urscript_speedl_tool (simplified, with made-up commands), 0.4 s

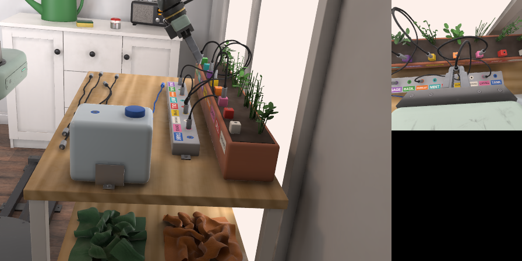R 31 261 1226, 56 83 -1, 10 -8 -99, 13. Base. Camera 470, 4 37 93, 100 -10 0

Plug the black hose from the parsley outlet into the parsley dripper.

speedl(in_tool([0.056, -0.001, 0.132, 0.01, 0.40, 0.24]), a=5)
rq_move(255)
set_base([0.000, 0.000, 0.000])
